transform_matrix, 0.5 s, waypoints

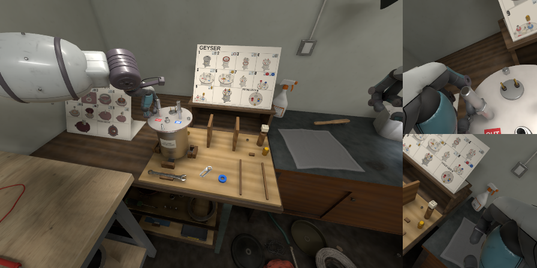R 636 -386 371, 0 1 -100, 98 19 0, 11, tips 24 36 133, 26 80 136, 9 54 93. L 733 331 228, 1 0 -100, -94 -35 0, 0, tips 15 -46 134, 36 -66 135, 9 -55 88. Base. Head 11 40. Camera 225 15 583, 76 14 -64, 19 -98 0
right matrix: -0.194 0.981 0.002 0.636 0.981 0.194 0.009 -0.386 0.008 0.003 -1.000 0.371; gripper: 0.011; thumb: 0.024 0.036 0.133; index: 0.026 0.080 0.136; middle: 0.009 0.054 0.093
left matrix: 0.345 -0.938 0.006 0.733 -0.938 -0.346 -0.003 0.331 0.004 -0.004 -1.000 0.228; gripper: 0.000; thumb: 0.015 -0.046 0.134; index: 0.036 -0.066 0.135; middle: 0.009 -0.055 0.088
base: 0.000 0.000 0.000
head: 0.189 0.694

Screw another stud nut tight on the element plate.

right matrix: -0.194 0.981 0.001 0.637 0.981 0.194 0.008 -0.386 0.008 0.003 -1.000 0.371; middle: 0.009 0.054 0.092
left matrix: 0.346 -0.938 0.005 0.735 -0.938 -0.346 -0.003 0.332 0.004 -0.004 -1.000 0.226; gripper: 0.006; thumb: 0.021 -0.038 0.133; index: 0.030 -0.076 0.135; middle: 0.009 -0.055 0.087
